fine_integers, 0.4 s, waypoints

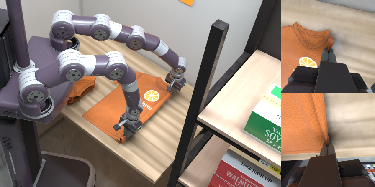R 407 -9 37, -9 4 -100, 88 -47 -10, 6. L 590 325 38, -2 16 -99, 88 -47 -9, 6. Base. Camera 509 -1125 1519, -4 68 -73, 98 16 9
40711,-888,3732,-26288,-15693,825,556,59006,32522,3836,-25750,-15263,-967,558,0,0,0

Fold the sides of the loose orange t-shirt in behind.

41478,-1360,2645,-26176,-15614,863,724,59776,32098,2624,-25692,-15226,-951,724,7,8,-2
